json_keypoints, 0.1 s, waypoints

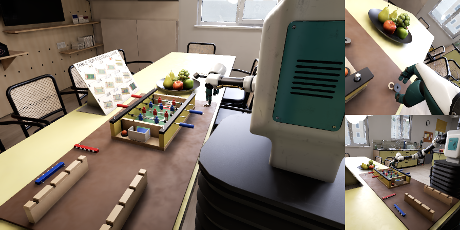R 396 -675 796, 0 0 -100, 43 -90 0, 33, tips 15 23 125, 24 71 125, 6 71 125, -10 40 66, -22 39 59. Base. Camera 30 463 1286, 42 -79 -45, -88 -47 0
{"arm": {"points": [395.5, -674.1, 915.5, 384.3, -650.6, 795.4, 407.0, -698.6, 795.6], "thumb": [14.8, 22.9, 124.6], "index": [24.2, 71.0, 125.4], "middle": [6.2, 71.0, 125.1], "ring": [-9.9, 40.1, 66.0], "little": [-21.6, 39.5, 59.0]}, "base": [0.0, 0.0, 0.000]}

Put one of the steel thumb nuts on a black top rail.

{"arm": {"points": [396.8, -673.6, 895.5, 386.1, -650.4, 775.4, 408.4, -697.4, 775.6], "thumb": [14.9, 22.7, 124.6], "middle": [6.1, 71.0, 125.1], "ring": [-9.9, 39.9, 65.6], "little": [-21.7, 39.6, 59.1]}, "base": [0.0, -0.1, 0.000]}
